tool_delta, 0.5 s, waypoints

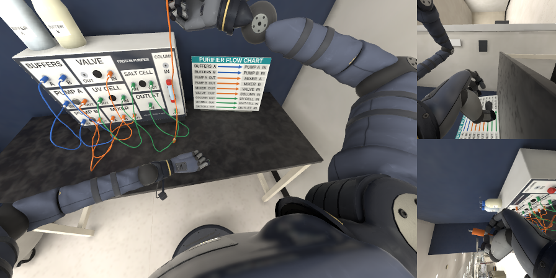R -98 13 421, -82 -49 -29, -50 37 78, 0, tips 17 36 106, 19 52 108, 7 44 64, -10 42 57, -21 41 52. L -32 524 311, 44 51 74, -89 38 26, 21, tips 17 -22 107, 17 -72 108, 6 -44 74, -10 -40 66, -21 -39 59. Base. Head -22 52. Camera 599, 0 78 62, 100 0 0

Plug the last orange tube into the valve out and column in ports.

R476530564500500500500t501504499i501496498m500500501r500500500l500500500 L500500500500500500501t499501500i500500500m500500500r500500500l500500500 B500500500
